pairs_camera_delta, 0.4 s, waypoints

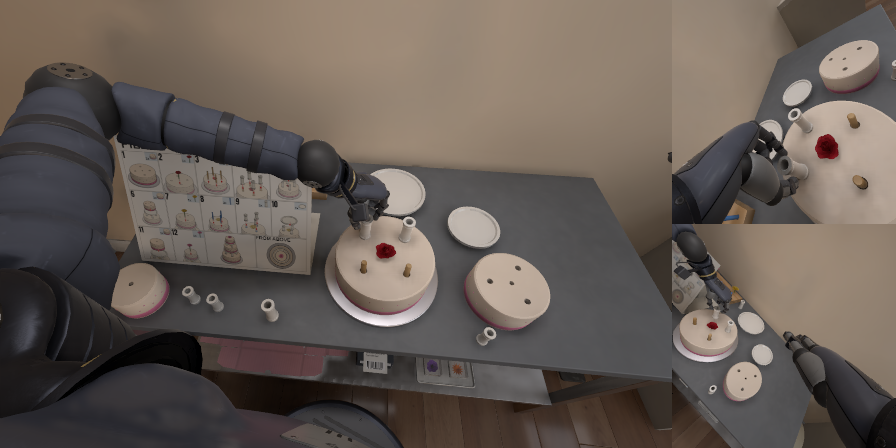R 405 14 303, -1 60 80, -16 -79 59, 29, tips 55 104 74, 27 143 97, 4 154 102, -18 145 98, -40 123 85. L 67 -9 659, 0 60 80, -86 40 -30, 20, tips 15 -22 124, 15 -70 126, 6 -45 63, -10 -43 56, -22 -41 51. Base. Head 25 53. Camera 664, 0 -60 -80

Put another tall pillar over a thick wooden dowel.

R: position x=+0 y=+0 z=+0 grip=+1 thumb thumb_x=+0 thumb_y=+0 thumb_z=+0 index index_x=+0 index_y=+0 index_z=+0 ring ring_x=+0 ring_y=+0 ring_z=+0 little little_x=+0 little_y=+0 little_z=+0 | L: position x=-20 y=-13 z=-43 rotation rx=+0.0 ry=+2.5 rz=+3.3 grip=+10 thumb thumb_x=+0 thumb_y=+6 thumb_z=+0 index index_x=+0 index_y=-8 index_z=+0 middle middle_x=+0 middle_y=+1 middle_z=+9 ring ring_x=+0 ring_y=+2 ring_z=+7 little little_x=+0 little_y=+1 little_z=+6
